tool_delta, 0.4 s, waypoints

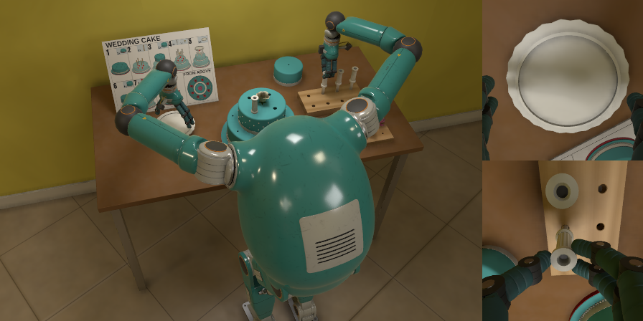R 334 1242 1533, -1 100 1, 22 1 -97, 18, tips 0 -19 146, 12 17 147, -12 16 148. L -268 1319 1357, 0 100 0, -90 0 44, 126, tips 0 75 146, 12 -75 147, -12 -75 147. Base. Camera 2104, 0 76 65, 100 0 0

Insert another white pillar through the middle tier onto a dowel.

R500500493500500500483t500511496i500493497m500492496 L500500500i500500500m500501500 B500500500
